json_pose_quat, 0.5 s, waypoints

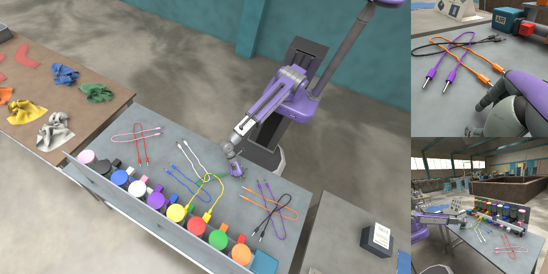R 579 18 24, -36 43 -83, 83 56 -8, 9, tips 15 28 122, 15 67 123, 6 36 87, -9 31 79, -18 32 70. Base. Camera 1257 62 1309, -50 -25 -83, -52 85 6
{"arm": {"position": [0.579, 0.018, 0.024], "rotation": [0.272, -0.459, -0.839, -0.104], "gripper": 0.009, "thumb": [0.015, 0.028, 0.122], "index": [0.015, 0.067, 0.123], "middle": [0.006, 0.036, 0.087], "ring": [-0.009, 0.031, 0.079], "little": [-0.018, 0.032, 0.070]}, "base": [0.000, 0.000, 0.000]}

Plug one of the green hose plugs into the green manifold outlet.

{"arm": {"position": [0.576, 0.006, 0.013], "rotation": [0.271, -0.460, -0.839, -0.103], "ring": [-0.009, 0.031, 0.078], "little": [-0.018, 0.032, 0.071]}}
